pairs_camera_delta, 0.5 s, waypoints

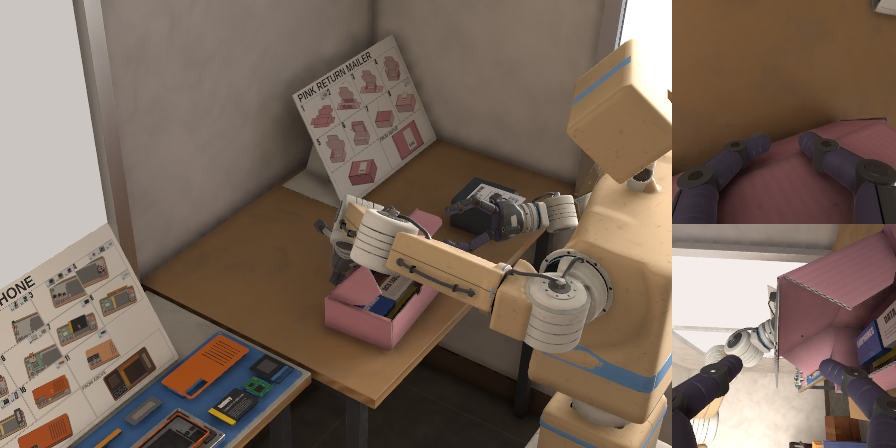R 229 8 2014, -98 12 -18, -1 82 57, 62, tips 0 -42 146, 0 36 146. L 26 95 2080, -1 36 93, 62 -73 28, 21, tips 0 20 147, 0 -18 146. Base. Camera 2135, 0 -82 -57

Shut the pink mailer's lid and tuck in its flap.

R: position x=-14 y=-18 z=-4 rotation rx=-19.1 ry=+13.1 rz=-22.6 grip=+14 thumb thumb_x=+0 thumb_y=-5 thumb_z=+0 index index_x=+0 index_y=+10 index_z=+0 | L: position x=+0 y=+0 z=+0 rotation rx=-0.1 ry=-0.1 rz=+0.1 grip=-1 thumb thumb_x=+0 thumb_y=-1 thumb_z=+0 index index_x=+0 index_y=+0 index_z=+0 | base forward=+0 left=+0 turn_left=+0.0
